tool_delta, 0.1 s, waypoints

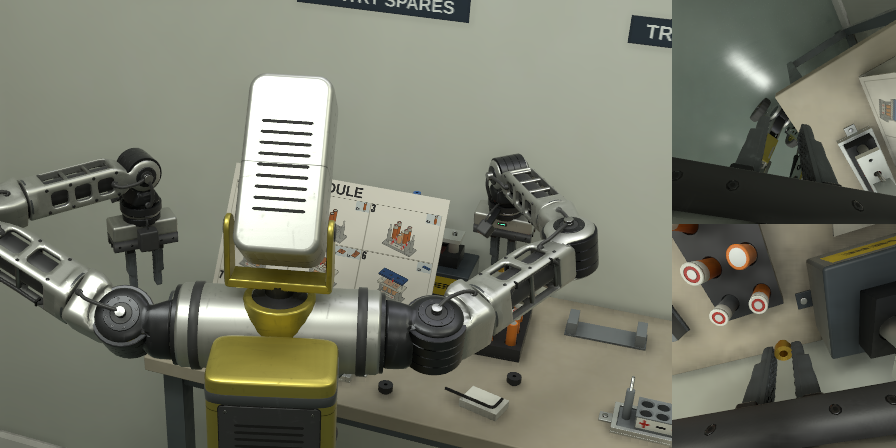R 349 985 1761, 6 98 17, -93 0 37, 18. L -309 927 1565, 0 100 0, 91 0 43, 32. Base. Camera 1078, 1 46 89, 100 -3 0

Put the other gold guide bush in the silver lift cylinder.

R561474442502502513483 L500500499500501500500 B500500500
